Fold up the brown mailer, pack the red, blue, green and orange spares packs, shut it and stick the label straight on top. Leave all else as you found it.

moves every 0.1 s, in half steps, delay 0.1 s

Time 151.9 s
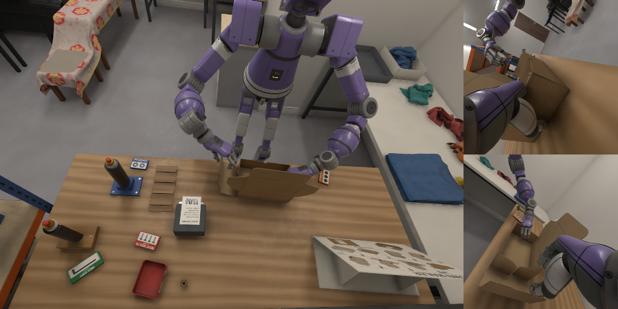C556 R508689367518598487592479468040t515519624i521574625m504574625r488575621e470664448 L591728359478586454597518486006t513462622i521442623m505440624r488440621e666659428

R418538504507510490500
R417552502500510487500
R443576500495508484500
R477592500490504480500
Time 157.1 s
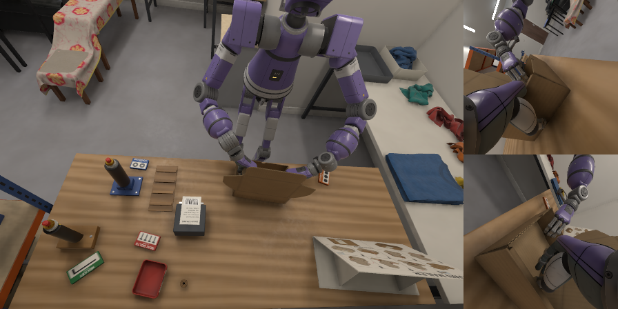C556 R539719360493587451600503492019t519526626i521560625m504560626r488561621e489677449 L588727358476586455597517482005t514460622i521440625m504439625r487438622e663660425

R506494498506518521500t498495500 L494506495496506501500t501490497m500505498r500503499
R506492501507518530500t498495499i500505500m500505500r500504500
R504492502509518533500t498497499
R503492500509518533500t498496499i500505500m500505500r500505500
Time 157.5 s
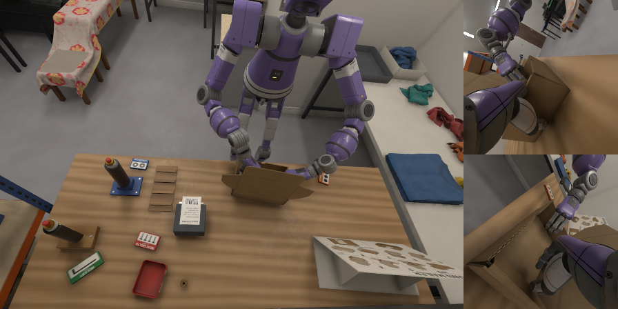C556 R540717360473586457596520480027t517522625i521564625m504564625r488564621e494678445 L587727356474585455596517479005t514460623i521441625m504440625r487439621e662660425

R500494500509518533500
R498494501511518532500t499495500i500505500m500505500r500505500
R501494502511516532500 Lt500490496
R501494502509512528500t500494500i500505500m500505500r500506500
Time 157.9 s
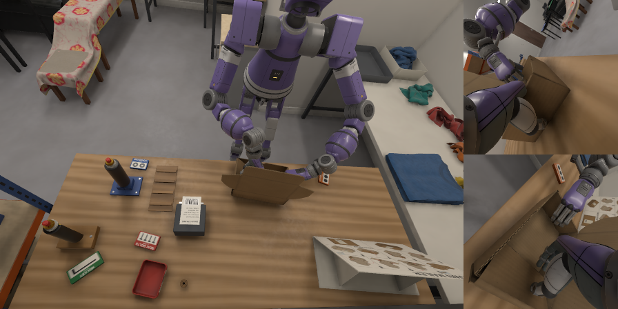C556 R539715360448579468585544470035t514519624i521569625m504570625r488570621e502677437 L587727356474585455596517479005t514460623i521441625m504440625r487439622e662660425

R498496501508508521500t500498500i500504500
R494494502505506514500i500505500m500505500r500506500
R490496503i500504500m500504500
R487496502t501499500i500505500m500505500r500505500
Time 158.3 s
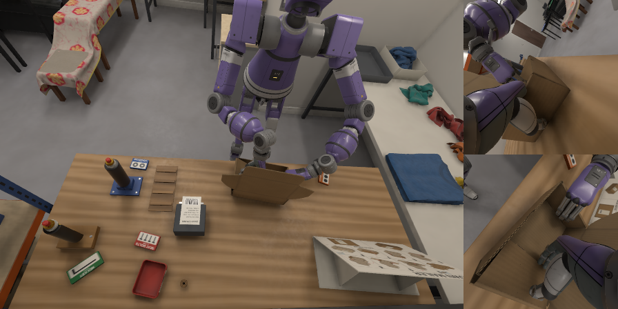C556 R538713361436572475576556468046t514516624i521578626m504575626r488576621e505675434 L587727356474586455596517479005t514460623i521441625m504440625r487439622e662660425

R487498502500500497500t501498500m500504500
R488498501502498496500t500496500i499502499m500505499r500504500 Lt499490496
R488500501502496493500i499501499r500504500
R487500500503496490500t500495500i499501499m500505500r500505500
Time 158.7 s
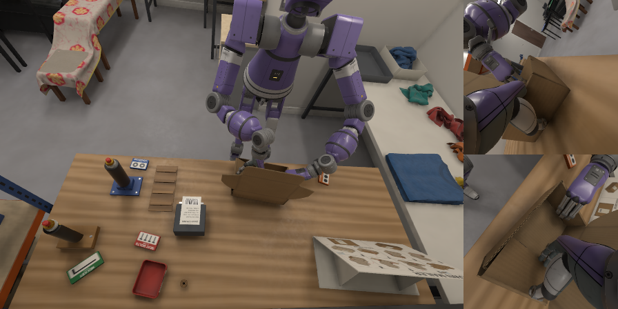C556 R536712362437574475577555469054t515514624i521585625m504580625r488580621e503675435 L587727356474586455596518479005t514460623i521441625m504440625r487439622e662660425

R486500501502494486500t500496500r500504500
R483502500498492481500t500496500i500500501m500504500r500504500
R480506500496490475500t500496500m500503500r500503500e473506530
R480510500497488470500
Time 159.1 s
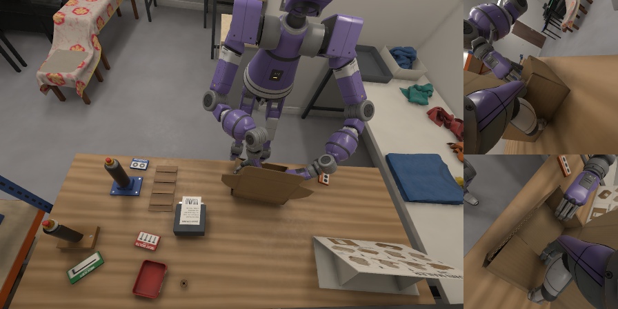C556 R533713362448581472585546473065t515508624i521591625m504586625r487586621e497676439 L587727356474586455596518479005t513460622i521441625m504440625r487439622e662660425

R483514498498486467500i500495500
R483518498498486467500t500504500i500497500m500499500r500496500
R486520498497486465500t501512500i500494501m500497500
R489522496494486465500t501526497i500486500m501493499
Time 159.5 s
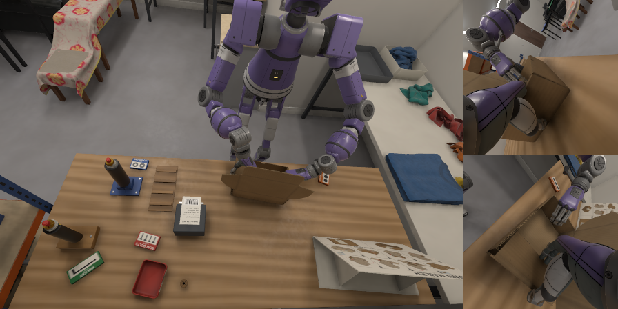C556 R531715361471590467595524481065t515508624i521591625m504586625r487585621e491676445 L587727356474586455596518479005t513460622i521441625m504440625r487439622e661660425

R492524496493488468500t503538491i500477498m501488498r500498500 Lt498490497i500509497
R496522498495492476500i500477498
R502514499496496488500i500484498m500488499r500497500
Rt503512497i500494499r500492500 Lt499487495i499506497m500503499r501501500
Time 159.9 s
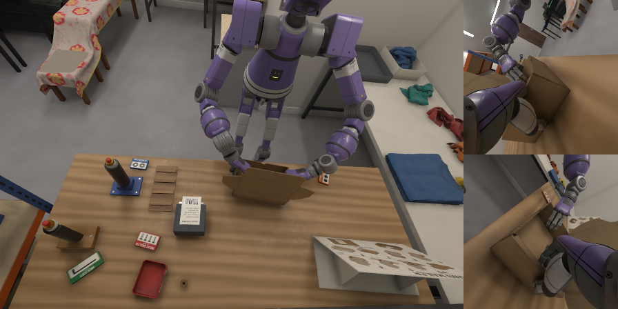C556 R529719360491592462599504488026t514531621i521570624m505574623r487583621e488677448 L588727356475586455596517479005t513462623i521443624m504441624r487440621e662660425

R510506500500498497500t502504501i500502501m500497501r500489500
Rt502499501i500506501m500502501
Rt502498501i500507501m500504501
Rt501498501
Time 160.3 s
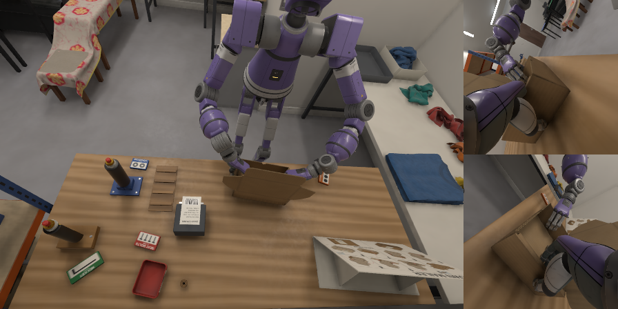C556 R530720360493592461599503489029t515527623i521572625m504570624r488572621e489677448 L588727356475585454596517479005t513462623i521442624m504441625r488440621e662660425

Rt501498501i500503501m500502501
Rt501498500i500502500
R500502500t500501500i500499500m500499501r500497500
hold
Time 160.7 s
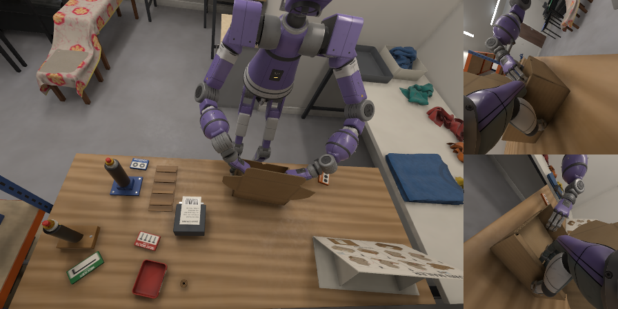C556 R530720360493592461599503489037t516522624i521577625m504573625r488571621e489677448 L588727356475585454596517479005t513462623i521442624m504441625r488440621e662660425

Rt500502500
R501506504500502500500t500506499i500498500m500499499
R504514515498504497500
R506524521495506494500
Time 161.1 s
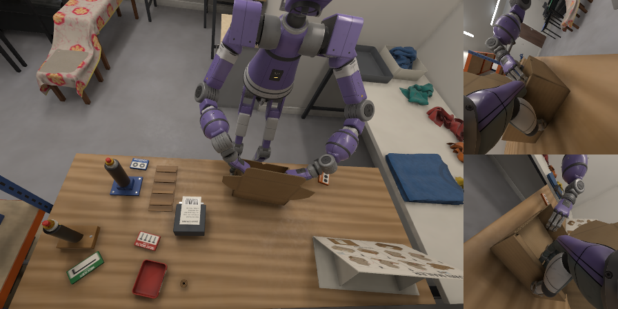C556 R530721361493592461599503488035t515523624i521575625m504571625r488568621e489678450 L588727356475585454596517479005t512461623i521442624m504441625r488440622e662660425

R505528516495504496500t502504500
R504526505493502500500t503512498i500497500m500498500
R498520497485498504500t504525493i500489498m500494499
R494512495482496503500t505538484i500482495m500490497
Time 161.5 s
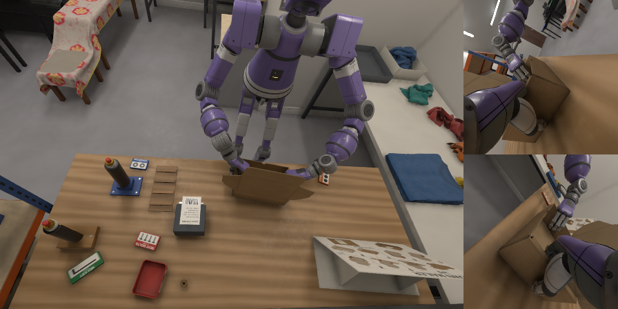C556 R531725363493590457599500485032t515524624i521573625m504570625r488568621e489679455 L588727356475585455596517479005t512461623i521442624m504441625r488440622e662660425

R495506496488496497500t505538483i500482495m500491497
R502504499494494492500t505534484i500484495m500491497r500498500 Li500506498
R503502500499492488500t505531486r500497500
R503500500499492486500i499486496m500492498r500496500 L492504503
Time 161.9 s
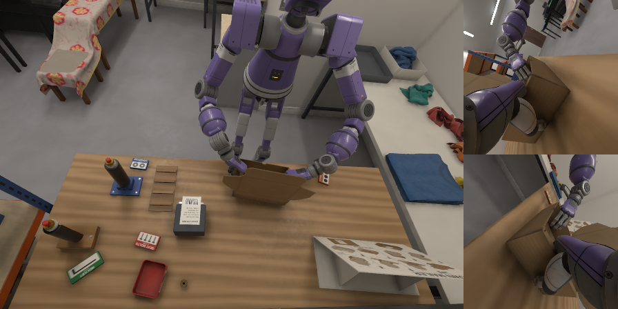C556 R528726363495586450599499488013t515536621i521564623m504563623r488568621e488679457 L588727356475585454596517479005t512462623i521442624m504441625r488440621e662660425

R504500499499492486500t505529486i499487496m500492498 Lm500502499r499500500
R507498500498492487500t505528486i499488496m500492498r500495500
R504498499498492487500t505528486m500492498 Lr500502499
R504496499498492487500
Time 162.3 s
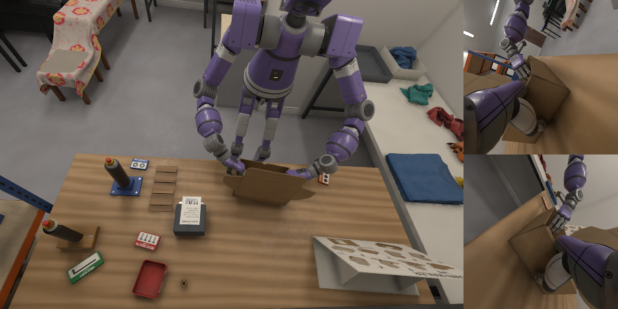C556 R528726363505586449599490493004t515540621i521559623m504559623r488563621e486679457 L588727356475585454596517479005t512463623i521443624m504442624r487440621e662660425

R506496498498494491500m501492496
R505496496500496493500m501491496 Lt500486495r500501500
Ri500488495
R506494498
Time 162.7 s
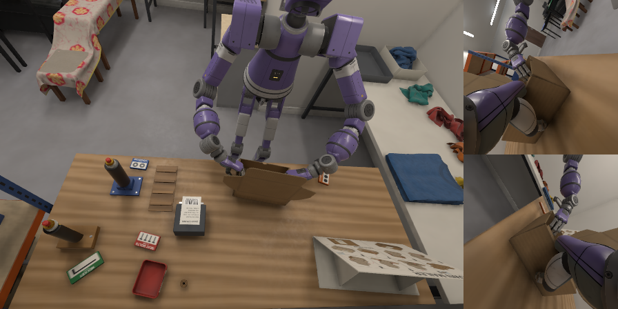C556 R527726363513585449599483497003t515541621i520560623m504559624r488561621e486678456 L588727356475585454596517479005t512463623i521443624m504442624r488440621e662660425

R506494498499500498500m500491495
R506496498t504527486r500499500
hold
hold
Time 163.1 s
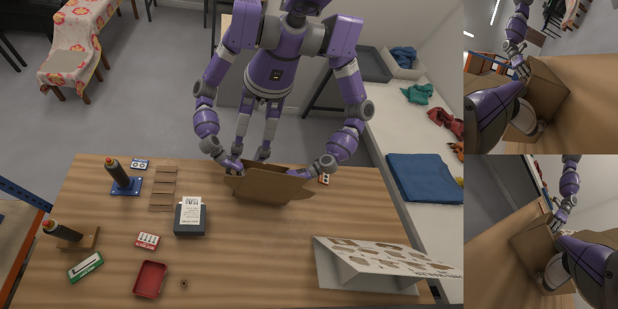C556 R527726363512585449599484497003t515541621i521560623m504559624r487561622e486678456 L588727356475585454596517479005t512463623i521443624m504442624r488441621e662660425

R506506498t504522490i499491497m501492496r501495498
R506528498t503517493i499494498m501493497 Lt500485495
R507542500t502513495i500496499m500494497r500497499
R507544500i500495498m500498499 Lt500484494
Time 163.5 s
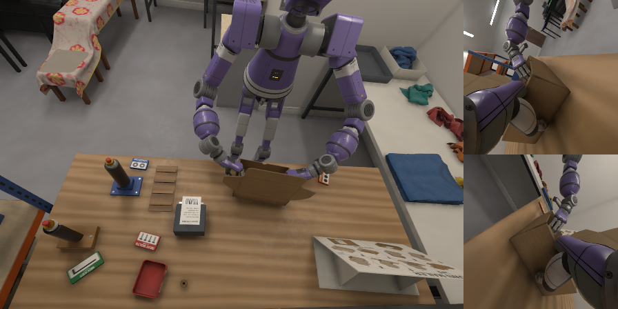C556 R527727363513584448598482497004t514540621i520559623m504559623r488560621e487678456 L588727356475585454596517479006t512463623i521443624m504442624r488441621e662660425

R506538501t503512496i500496499r500499500 Lt501484494i500504499
R504534499t503512496i500497499m500499500 Lt501485494
Rt503511496i500498499r500498500
hold
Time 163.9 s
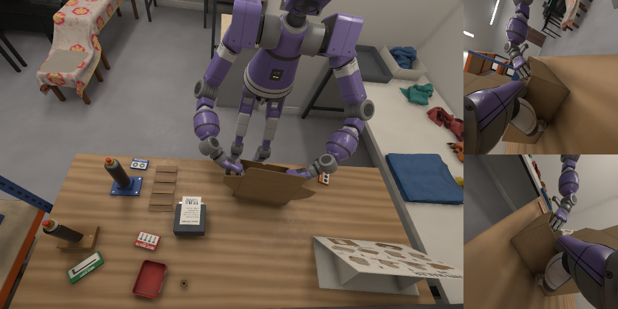C556 R528728363514585450598482496005t513539622i521559623m504559623r488560621e487678455 L588727356475585454596517479006t512463623i521443624m504442624r488441621e662660425

Rt504510497
Ri500498500m500499500r500499499 Lm500501500
hold
Rt504510497
Lt502484494
R504530502
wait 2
R506514498495498504500 L493504490498506501500
R506502495495496504500 L492504483498510501500
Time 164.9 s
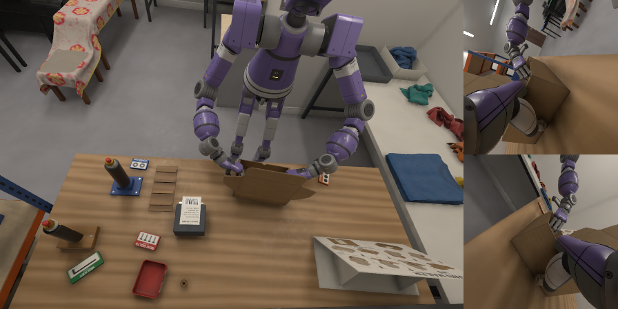C556 R528728363514586451598482496006t513538622i521559624m504560624r487560621e487678455 L588727356475585454596517479006t512463623i521443624m504442625r488441621e661660425

R503500490494492502500t504510497 L492502489500504500500
R499500486496488501500 L488504504500494500500t501484494
R497502482497486500500t502511496i500499499 L487504512498488501500i499505498
R494502482497486500500t501511496 L485504516498488501500
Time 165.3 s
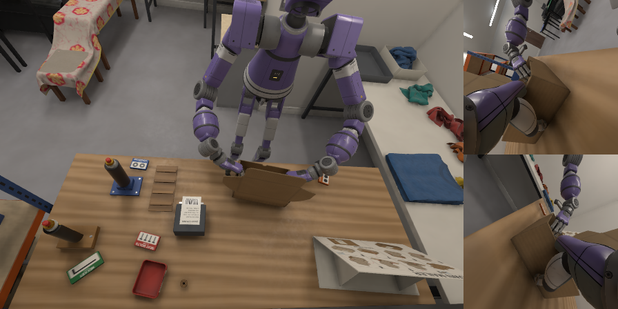C556 R527727361515586451599483502006t515537623i521559624m504559624r487559621e487677451 L588727355476585454597517480006t512463623i521443624m504442625r488441621e662660425

R495502484497486500500t501513496i500497500m500498500 L486504518500488500500
R496502485499486498500t500510497i500498500 L485504516500490500500t501487496i500504499r499500500
R500502490499490498500t500503499i500499500m500499500 L488502511498494501500t500496499i500501500m500501500r499500500
Rt500499500i500501500m500501500r500501500 Lt500501500i500499500m500499500r500499500
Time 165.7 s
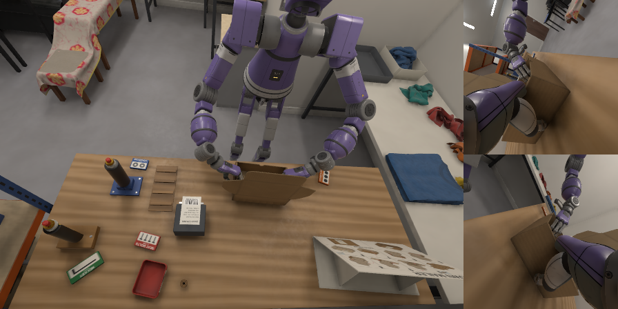C556 R525727357520585451598483511006t515537623i521559624m504558624r487559621e488675446 L586727357480585452598516488006t512463623i520443624m504442625r487440621e663659426

R504502499t500499500i500502500m500502500r500502500 Lt500501500m500498500r501498500
Rt500499500i500503500m500503500r500503500 Lt500501500i500498500m500497500r501497500
Rt500499500i500503500m500504500r500503500 Lt500501499i500497500m500497500r500497500
Rt500493500i500507500m500507500r500507500 Lt501505499i500493500m500494500r500494500
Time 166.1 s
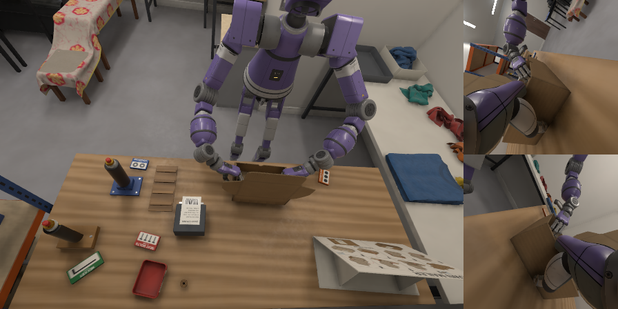C556 R526727357521585452598483512011t515534623i521561624m504561624r487561621e488675445 L586727357480585451598517489012t512467624i520441624m504439625r488438621e663659426

Rt500485500i500512501m500512501r500512501 Lt502513500i500487501m500489500r500489500
Rt500485500r500511501 Lt503515500i500488501m500488500r500489500
Rt500491501m500507501 Lt502510501
Rt500498501i500502501 Lt501503501
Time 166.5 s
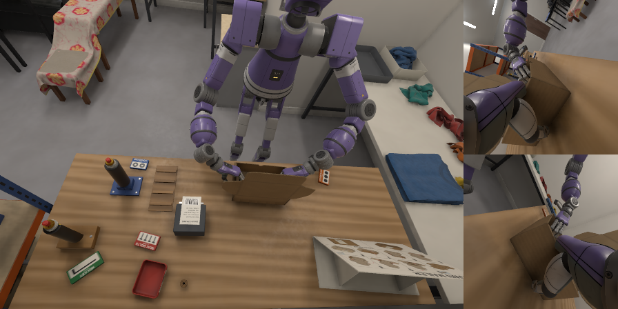C556 R526727357521585451598483512037t515520623i521573625m504572625r487573622e488675445 L585727358479585451598517488037t514480623i520428625m504428625r488427621e663660426

Rr500501500 Li501498500
hold
L501502502
R500500500
L500500500
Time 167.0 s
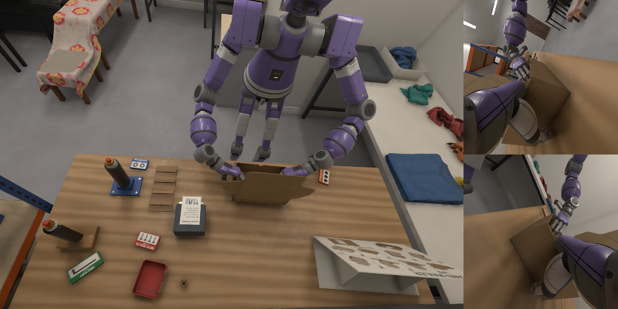C556 R526727357521585451598483512039t515520624i521574626m504574625r487575622e488675445 L585727358479585451598517488040t515481624i521426625m504425625r487425621e664659426

R500500500
hold
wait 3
R501500502
R501500504 L501502502
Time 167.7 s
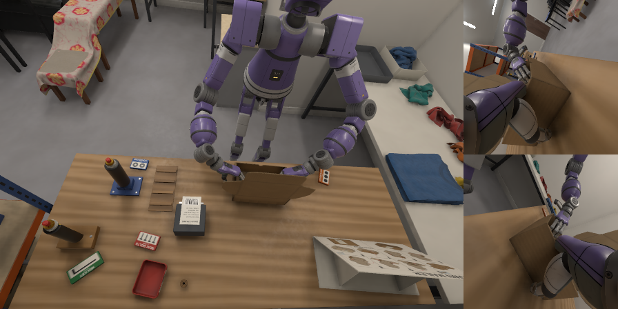C556 R526727357521585451598483512039t515520624i521574626m504574625r487575622e488675446 L585727358479585451598517488040t515481624i521426625m504425625r487425621e664659426

hold
hold
hold
R500454500t500495500i500505500m500505500r500505500 L498458501t500506500i500494500m500494500r500494500e522470489
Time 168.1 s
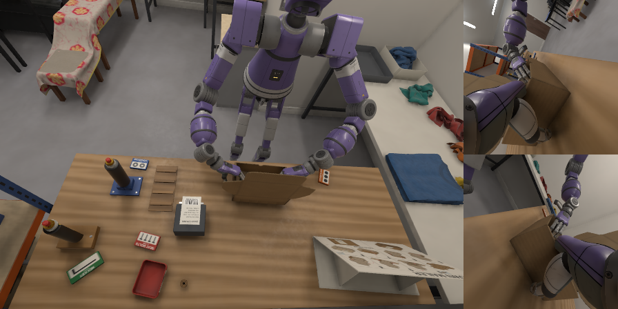C556 R526727358521585451598483512039t515520624i521574626m504574625r487575622e488675446 L586727358480585451598517488040t515481624i521426625m504425625r487425621e664659426

R498410501t500489500i500511500m500511500r500511500 L501414502t500511500i500489500m500489500r500489500e538444484
R487394510502506499500t500485500i500515500m500515500r500515500 L518392504503502498500t500515500i500485500m500485500r500485500e547432490
R476412521506516498500 L536404511511504494500e544438499
R461432534508526497500 L559422516517508490500m500495500e543442508
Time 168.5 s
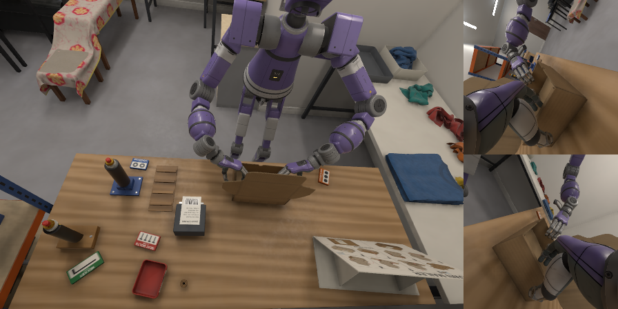C556 R524710359519585451598483509064t515508625i521587626m504587625r487588622e480672450 L588711359480586453598516488066t515493625i521412625m504412625r487412622e673647424

R450442540509532496500 L577436520522510486500e540444513
R445450546511536494500 L591460522525512486500e534454515
R442452546511538494500 L597482520526514488500e526466515
R442454546511538494500 L600506518526514488500
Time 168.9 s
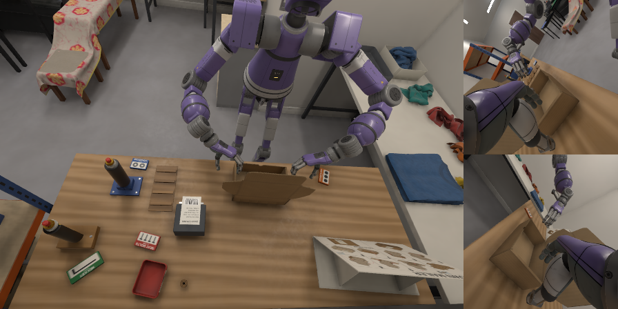C556 R513698368510588454597480484071t515504624i521590626m504590625r487590622e470669464 L605699364486594468598509483072t515497624i521409625m504410625r487409621e680637427

R442456543511536494500 L599520516524514489500
R436468538509536496500 L602526516523514488500
R428482531509536496500 L600522518525512486500
R416504518511536494500 L600518518526512485500
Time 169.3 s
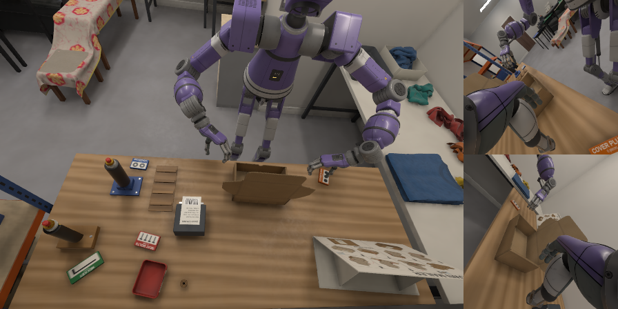C556 R500690377502591458588479457071t515504624i521590626m504590625r487590622e463664476 L626703368492599486596504474072t515497624i521409625m504410625r487409621e681635429

R403524507511538494500 L596514518525514486500
R400536500509538496500e502500523 L558508511516510491500
R397538499510538497500e504504515 L524504505
R398538501512536496500e502502506
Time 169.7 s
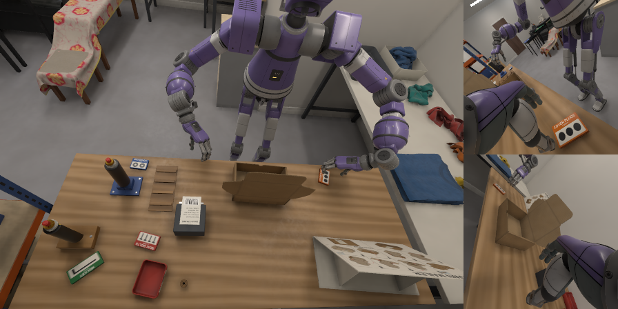C556 R479695378495594466572480433071t515504624i521590626m504590625r487591622e463663482 L642705372498600500594502467072t515497624i521409625m504410625r487409621e680635427

R398536501510536497500
R397532499510538497500
R396532500510538497500
R398520501510538497500
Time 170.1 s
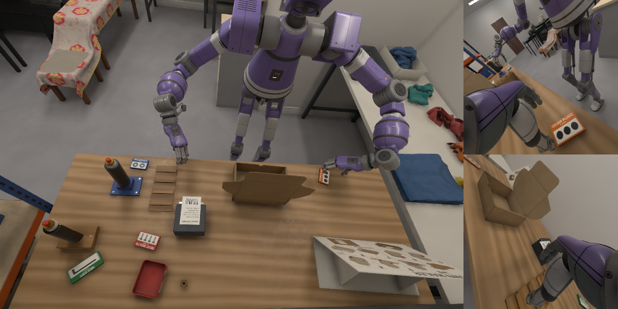C556 R457702379490597476550484415071t515504624i521590626m504590625r487591622e462662481 L642705372499600500594501467072t515497624i521409625m504410625r487409621e680635427

R405510503510538497500
R405504503509538496500
R404504504509536496500
R399502505510536497500
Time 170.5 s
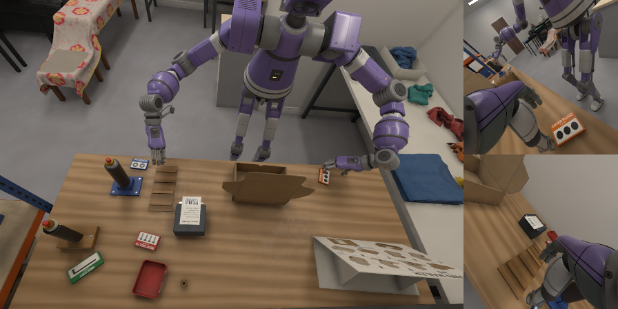C556 R436705380489598486524489404071t515504624i521590626m504590625r487591622e460660477 L642706372499600500594501467072t515497624i521409625m504410625r487409621e680635427

R404502504510536497500
R402502506510538497500
R409504505510536497500
R445502503506522498500
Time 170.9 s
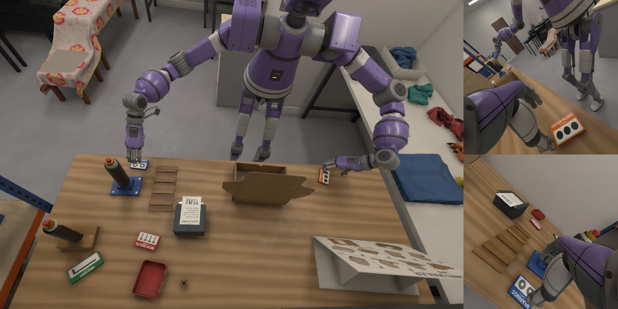C556 R416705382489599497498496400071t515504624i521590626m504590625r487591622e457655469 L642706372499600500594501467072t515497624i521409625m504410625r487409621e680635427

R478500501
hold
hold
L505542514e498508501
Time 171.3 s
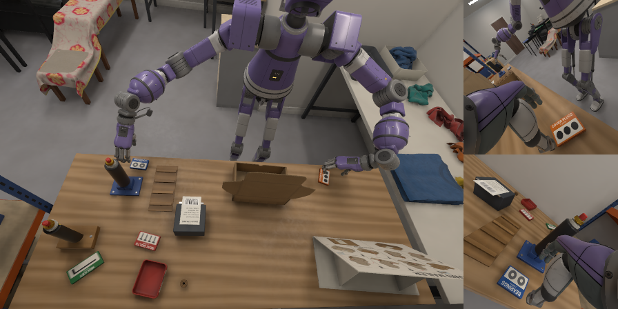C556 R411705382490599499491498400071t515504624i521590626m504590625r487591622e457655468 L642706372499600500594501467072t515497624i521409625m504410625r487409621e680635427

L509584526e492522503
L510606527500502500500
L508598521t500498500i500504500m500503500r500503500
L505574514t500492500i500509500m500508500r500509500
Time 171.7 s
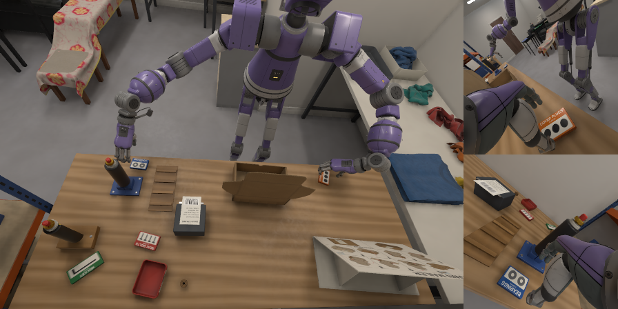C556 R411705382490599499491498400071t515504624i521590626m504590625r487591622e457655468 L644722376499600501594501466072t515497624i521410625m504410625r487409621e677642427

L502540503t500489500i500513500m500512500r500512500
L500518500t500489500i500512500m500512500r500512500
Lt500490500i500505500m500505500r500505500
Lt499495500i499500500r500504500
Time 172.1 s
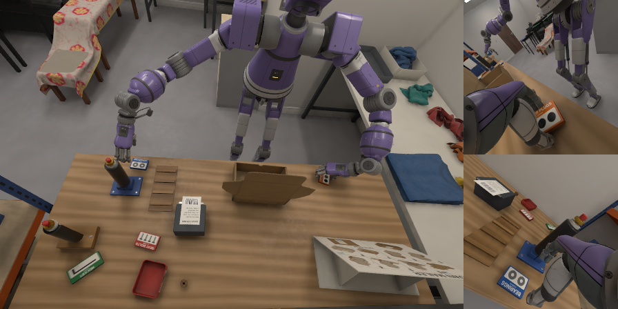C556 R411705382490599499491498400071t515504624i521590626m504590625r487591622e457655468 L645729377499600500594500467053t515491624i521423625m504423625r488422622e676645427

Lt500495500i500502500
Lt500490500i500505500m500502500
Lt500487499i500507500m500503500
Li500507499
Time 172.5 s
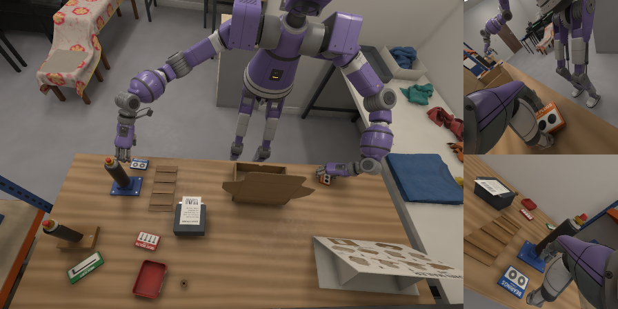C556 R411705382490599499491498400071t515504624i521590626m504590625r487591622e457655468 L644729377500600500594500466051t515490625i521424625m504424625r487424622e676645427

Lt500487499i499507499m500504500r500506500
Lt500487499i499508499m500505499r500502500
Lr500502500
Lt500486499m500503499r500502499
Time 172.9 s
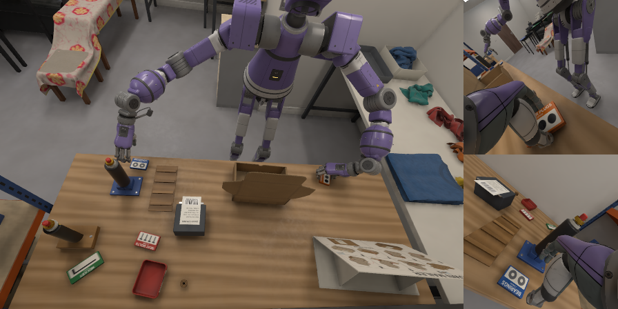C556 R411705382490599499491498400071t515504624i521590626m504590625r487591622e457655468 L644729377499600500594500466048t515488625i521426625m504426625r487426622e676645427

hold
R496500498500502500500 L500502500
R482500499500506500500 L497470492
R468500501500510500500 L494438485
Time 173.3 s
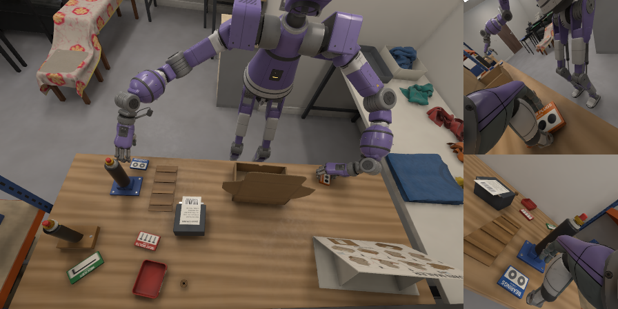C556 R410706382490599499490498401071t515504624i521590626m504590625r487591622e457654467 L644729377499600500594501466047t515488625i521426625m504426625r487426621e676644427

R474498502500508500500 L495444486
hold
L500498500
hold
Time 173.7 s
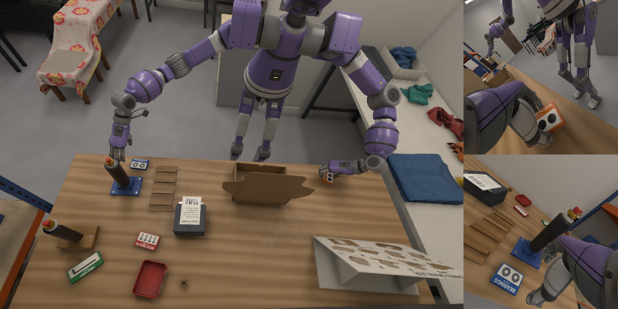C556 R406705382490599500486498401071t515504624i521590626m504590625r487591622e456653465 L643721375499600500594501466047t515488625i521426625m504426625r487426621e678641427

R500494500500502500500t500497500i500503500m500503500r500503500
R501468502500516500500t500491500i500509500m500509500r500509500
R506438501499530498500t500489500m500511500r500510500
R507424500499536498500i500508500r500508500
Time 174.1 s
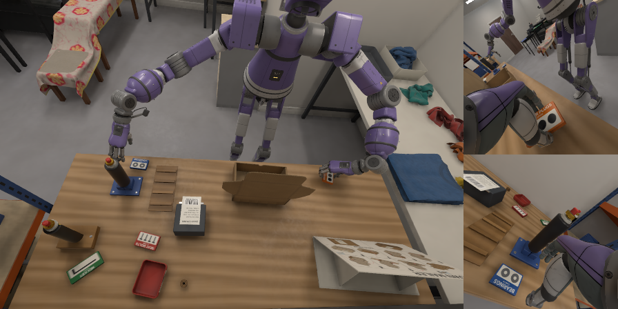C556 R406701382490599500478498402083t515498625i521596626m504596625r487597622e455652468 L643721375499600500594501466047t515488625i521426625m504426625r487426621e678641427

R507420500499538498500
R507424500498538497500
R506426501496538498500e495492496
R506446501498538497500
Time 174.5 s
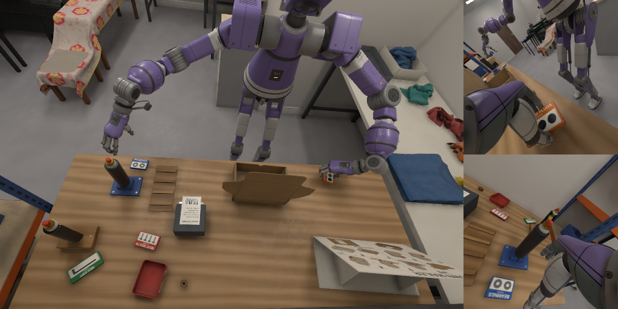C556 R408684382491600501453497412094t515492624i521602626m504601625r487602622e453649470 L643721375499600500594501466047t515488625i521426625m504426625r487426621e678641427

R507474500498538497500
R507510500499536498500
R507538500499536498500
R507556500499538498500
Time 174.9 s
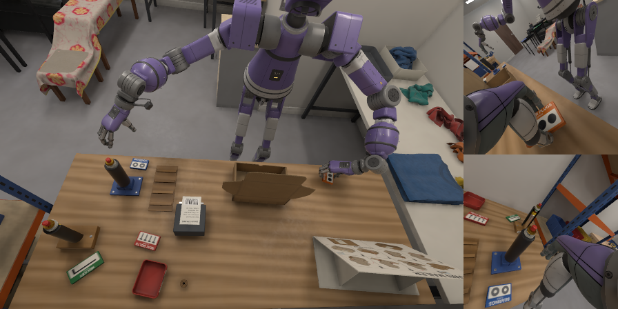C556 R409680383493600502433497426094t515492624i521602626m504602625r487602622e454651468 L643721375499600500594501466047t515488625i521426625m504426625r487426621e678641427

R507562500499538498500
R507566500499538498500
R507564500497536500500
R507562500499538498500
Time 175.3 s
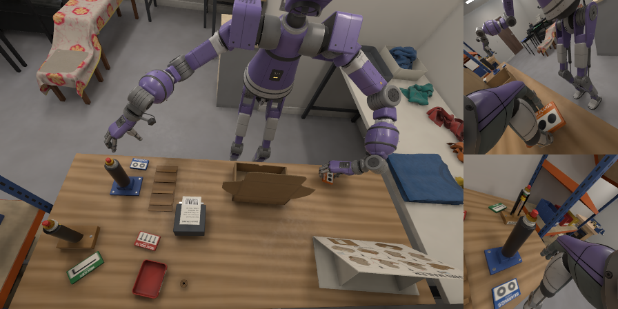C556 R411694382495600502413497450094t515492624i521602626m504602625r487602622e461660463 L643721375499600500594501466047t515488625i521426625m504426625r487426621e678641427

R506556501499538498500
R506552501499536498500
R506548501497536500500
R507546500496538498500 Lt499487499i501508499r500501500
